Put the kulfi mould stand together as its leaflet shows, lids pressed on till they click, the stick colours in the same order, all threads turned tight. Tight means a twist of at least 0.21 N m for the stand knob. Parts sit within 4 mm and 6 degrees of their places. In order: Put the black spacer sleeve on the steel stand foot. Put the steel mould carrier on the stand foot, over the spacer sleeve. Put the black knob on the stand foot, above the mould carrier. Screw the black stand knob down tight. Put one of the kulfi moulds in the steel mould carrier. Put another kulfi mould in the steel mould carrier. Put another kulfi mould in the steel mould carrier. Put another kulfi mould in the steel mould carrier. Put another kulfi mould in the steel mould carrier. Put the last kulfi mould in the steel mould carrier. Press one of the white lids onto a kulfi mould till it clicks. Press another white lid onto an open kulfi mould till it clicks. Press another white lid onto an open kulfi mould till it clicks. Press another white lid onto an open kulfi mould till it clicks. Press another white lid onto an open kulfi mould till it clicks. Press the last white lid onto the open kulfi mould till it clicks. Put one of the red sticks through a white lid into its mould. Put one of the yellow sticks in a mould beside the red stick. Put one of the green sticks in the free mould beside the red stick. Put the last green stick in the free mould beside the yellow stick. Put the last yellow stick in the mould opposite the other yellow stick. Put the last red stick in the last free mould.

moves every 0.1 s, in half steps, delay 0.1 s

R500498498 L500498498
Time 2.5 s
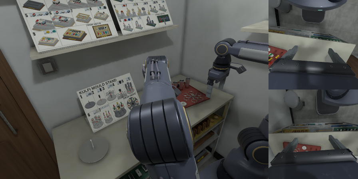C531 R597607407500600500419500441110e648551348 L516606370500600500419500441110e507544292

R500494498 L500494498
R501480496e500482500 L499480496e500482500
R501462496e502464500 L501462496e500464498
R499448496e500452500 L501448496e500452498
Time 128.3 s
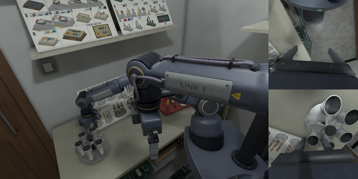C531 R424656404496600502453500412054e502575404 L504590325500600500510500401110e567528277

R559430541
R590454565e569418555
R608482579
R617500585500500498500
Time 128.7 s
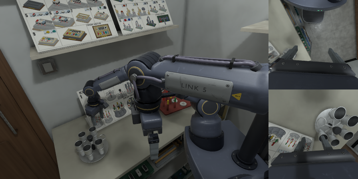C531 R437646413495600502453500412054e511561411 L504590325500600500510500401110e567528277

R617502583
R617502583500500498500
R617502583
R617500583500500498500
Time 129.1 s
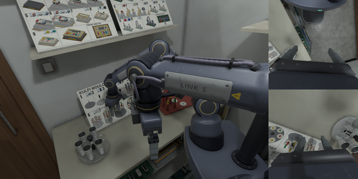C531 R461647431496600502453500412054e528548421 L504590325500600500510500401110e567528277

R617500583
R617500585
R619502584500500498500
R616502581
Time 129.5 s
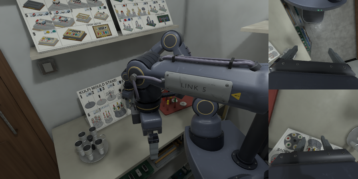C531 R484647448496600502453500412054e544541427 L504590325500600500510500401110e567528277

R617502583
R619500584500500498500
R614500581
R617500583
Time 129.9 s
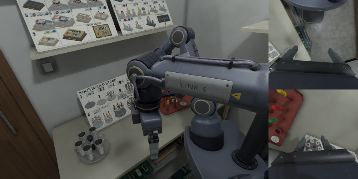C531 R508648466497600501453500412054e556538429 L504590325500600500510500401110e567528277

R619502584
R617502583500500498500
R619502582
R619502584
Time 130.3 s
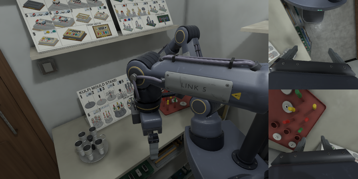C531 R531649483498600501453499412054e562537431 L504590325500600500510500401110e567528278

R617500583
R617500583
R619500584501500498500
R616502581
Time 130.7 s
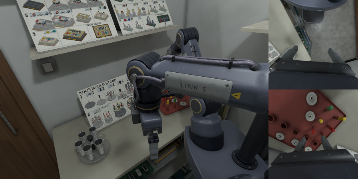C531 R555649501498600500453499412054e564541438 L504590325500600500510500401110e567528278

R616502581e530544556
R619502582
R617502583500500500500
R614502581500500498500
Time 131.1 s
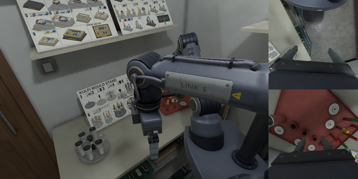C531 R579650518499600500453500412054e570550449 L504590325500600500510500401110e567528277

R614502581
R607500577
R604500573
R578500557
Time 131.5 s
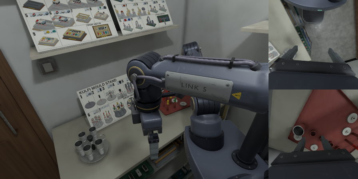C531 R602650535499600499453499412054e580566462 L504590325500600500510500401110e567528277

R557502540
R530498522
hold
hold
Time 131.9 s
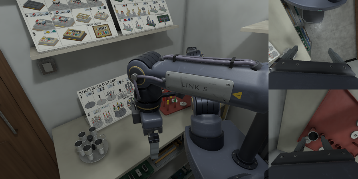C531 R612650542499600500453500412054e589581468 L504590325500600500510500401110e567528277

hold
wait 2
R500500498
R498498499
hold
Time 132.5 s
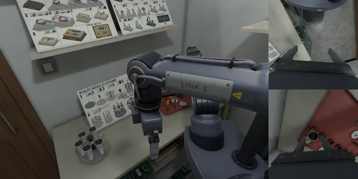C531 R612651542500600500453500412054e589581468 L504590325500600500510500401110e567528277

R500498498
hold
hold
R501518498
R501538498
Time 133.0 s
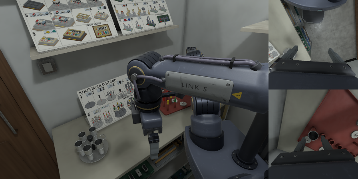C531 R611651542500600500453500412054e589581468 L504590325500600500510500401110e567528277

R501546498500498500500
R501538498500496500500
R501524498500496500500
R500512498500498500460
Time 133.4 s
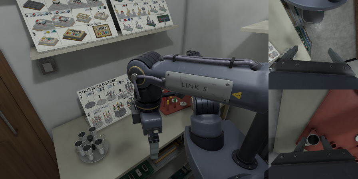C531 R612659542500600500455500411054e589584469 L504590325500600500510500401110e567528277

R500502498500502500460
R501498498500506500460
R501498498500504500460
R501498498502502500490
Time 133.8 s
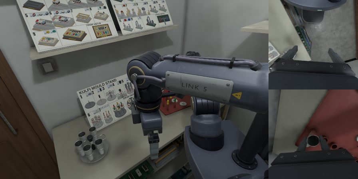C531 R612660542500600500453499412043e589585469 L504590325500600500510500401110e567528277

R500498498502500500490
R500494498500500500490
R501480498
R501458496
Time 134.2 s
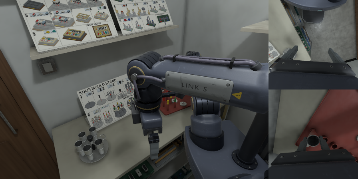C531 R611660542500600500453500412042e589584469 L504590325500600500510500401110e567528277

R497422495
R487396487
R461396466
R432420440
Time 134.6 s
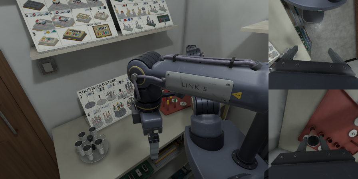C531 R610644541500600500453500412042e588577467 L504590325500600500510500401110e567528277

R411448423
R401466413
R398482410
R396490410
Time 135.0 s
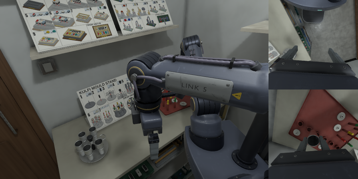C531 R591634526500600501453501412042e577555454 L504590325500600500510500401110e567528277

R395494408
R398496410
R396496410
R394496410
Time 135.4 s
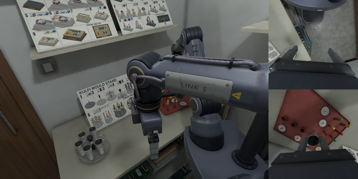C531 R570633507500600500453500412042e570541439 L504590325500600500510500401110e567528277

R396496412
R398496410
R395496408
R398496411
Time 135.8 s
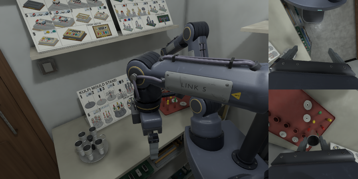C531 R548633489500600500453500412042e570534427 L504590325500600500510500401110e567528278

R398496411
R398496411
R396496410
R395496408
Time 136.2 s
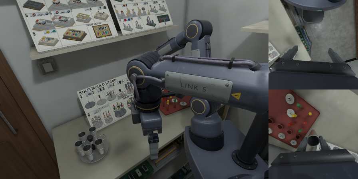C531 R527633471500600500453500412042e571531422 L504590325500600500510500401110e567528278

R398496410
R397496408
R396496410
R398496411
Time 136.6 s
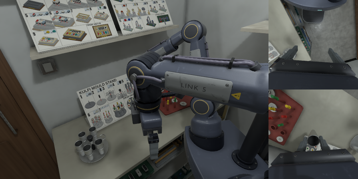C531 R505632453500600500453500412042e567533424 L504590325500600500510500401110e567528278

R398496411
R399496413e434526518
R398496411
R398496411
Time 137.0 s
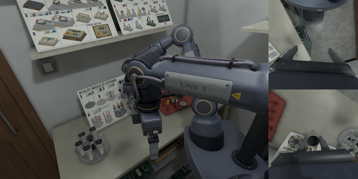C531 R484632435500600500453500412042e555537427 L504590325500600500510500401110e567528278

R395496408
R398496411
R398496410
R401496413
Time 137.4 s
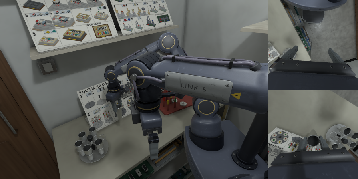C531 R462631417501600500453500412042e537544426 L504590325500600500510500401110e567528277

R401496413
R408498419
R427498435
R453498458
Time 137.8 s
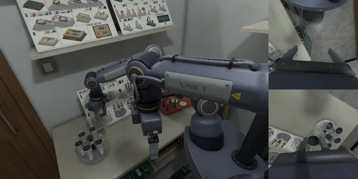C531 R442631400501600500453500412042e519554416 L504590325500600500510500401110e567528277

R478496479
R494498493
hold
hold
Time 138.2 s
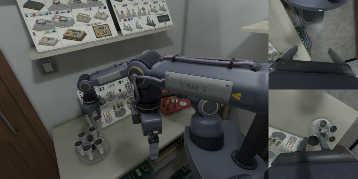C531 R438631396500600500453500412042e514558412 L504590325500600500510500401110e567528277

hold
hold
hold
R506496499
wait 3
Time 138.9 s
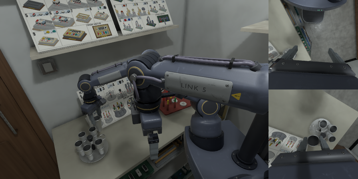C531 R438631396500600500453500412042e514558412 L504590325500600500510500401110e567528277

R502516500
R502536500
R502562500
R502576500e480530509
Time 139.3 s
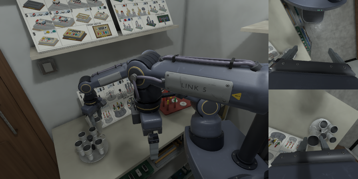C531 R438634396500600500453500412042e513559412 L504590325500600500510500401110e567528277

R504586499e478534510
R502580500e479534507
R502566500
R502542500
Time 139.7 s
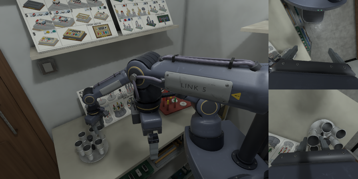C531 R438651396500600500453500412042e510565414 L504590325500600500510500401110e567528277

R502526500
R504520499
R503512497
R501502498500500500512
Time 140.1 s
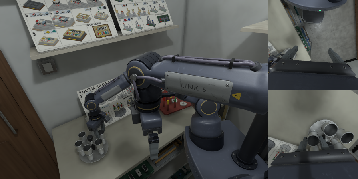C531 R438658396500600500453500412042e508568414 L504590325500600500510500401110e567528277

hold
R502498500
hold
R502496500
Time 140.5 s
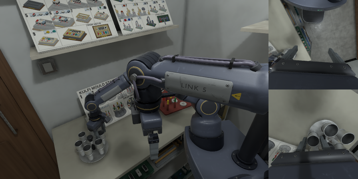C531 R438659396500600500453500412053e508568414 L504590325500600500510500401110e567528277

hold
R502494500
R502478500
R502452500500500500476
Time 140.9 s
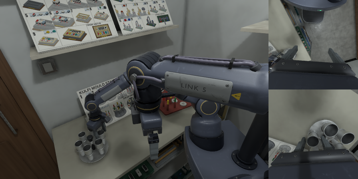C531 R438659396500600500453500412054e508568414 L504590325500600500510500401110e567528277

R504412499
R511388503
R544400528500500502500
R582442558502500501500
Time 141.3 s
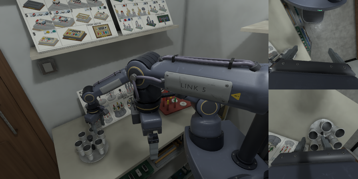C531 R439643396500600500453500412050e512561414 L504590325500600500510500401110e567528277

R604486580503500503500
R611512586503500503500e591448552
R612526590503500503500
R609528591503500503500
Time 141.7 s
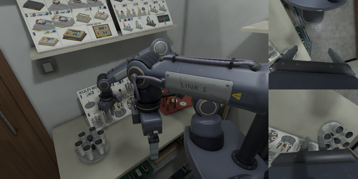C531 R457638411497600502453500412030e530548423 L504590325500600500510500401110e567528277

R607530593503500503500
R606532598501500504500
R599532602501500504500
R596532606503500503500
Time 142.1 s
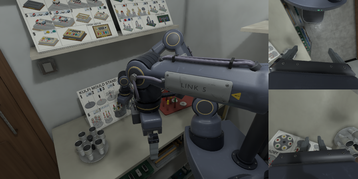C531 R478644430494600503453500412030e547541429 L504590325500600500510500401110e567528277

R588530608503500505500
R583530612503502505500
R575530615503500503500
R573532624503500503500
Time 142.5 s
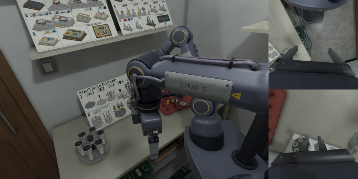C531 R496651452490599504453499412030e556539432 L504590325500600500510500401110e567528277

R563530623503500505500
R559530626503500505500e516532550
R554528629505500505500e516542558
R550528630
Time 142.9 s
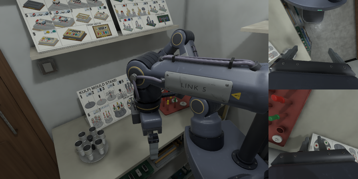C531 R510658479487599506453499412030e560544440 L504590325500600500510500401110e567528277

R546530631503500503500
R542530632503500505500
R538528631503500505500
R534526623503500505500
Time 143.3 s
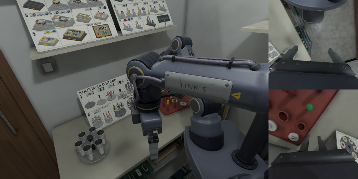C531 R519664506485598508453499412030e563555453 L504590325500600500510500401110e567528277

R525520595
R517512562503500503500
R509502529
hold
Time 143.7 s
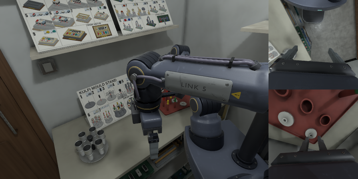C531 R524669526482598509453499412030e565569462 L504590325500600500510500401110e567528277

R501498498502500500500
hold
R501500498
R501512498
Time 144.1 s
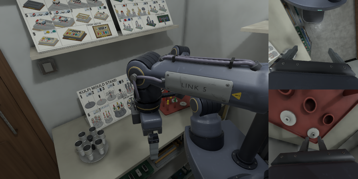C531 R525669528482598510453500412030e565569463 L504590325500600500510500401110e567528277

R501526498
R501532498502498500500
R501528498502496500500
R501518498
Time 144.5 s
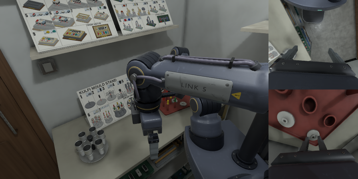C531 R525674528482598510453500412030e564572464 L504590325500600500510500401110e567528277

R502508500500498500470
R502500500500502500500
R501498498500504500500
R501498498500504500500
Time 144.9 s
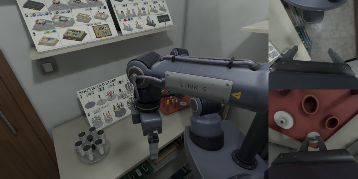C531 R524677528482598510454501411030e564573465 L504590325500600500510500401110e567528277

hold
hold
R501494498
R501480498
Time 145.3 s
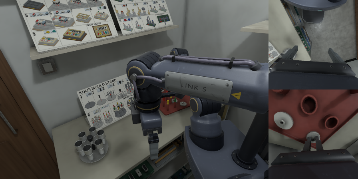C531 R524677527482598510453501412015e564573465 L504590325500600500510500401110e567528277

R500460490
R496444458
R491438420
R485448388
